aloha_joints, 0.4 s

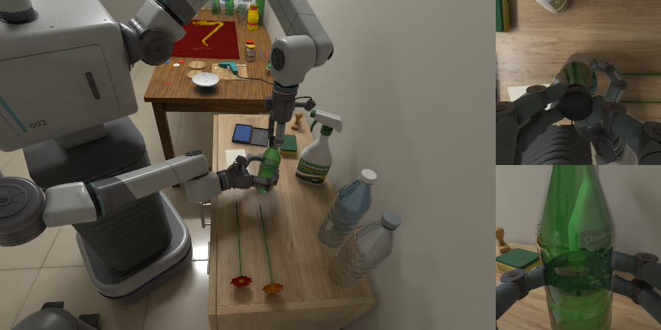R joints 78 -13 -103 76 132 18 30, 457 432 94, 21 98 -5, 98 -21 0, 49, tips 0 -33 135, 12 33 135, -12 33 135. L joints 4 133 -11 110 -52 62 -29, 457 426 208, 0 1 -100, 79 -61 0, 20, tips 0 19 144, 12 -18 146, -12 -19 146. Torso joints 202. Camera 813 11 658, -52 46 -72, 61 79 7
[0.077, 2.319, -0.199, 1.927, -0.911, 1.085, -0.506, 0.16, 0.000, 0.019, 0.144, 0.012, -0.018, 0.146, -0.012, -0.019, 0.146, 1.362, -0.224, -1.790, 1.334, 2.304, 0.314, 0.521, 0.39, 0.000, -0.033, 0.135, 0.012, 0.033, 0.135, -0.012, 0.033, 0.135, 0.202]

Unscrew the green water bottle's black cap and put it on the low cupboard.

[0.071, 2.324, -0.205, 1.923, -0.901, 1.075, 0.366, 0.04, 0.000, -0.013, 0.127, 0.012, 0.007, 0.135, -0.012, 0.008, 0.135, 1.354, -0.223, -1.788, 1.333, 2.296, 0.313, 0.525, 0.27, 0.000, -0.021, 0.131, 0.012, 0.023, 0.133, -0.012, 0.024, 0.132, 0.203]
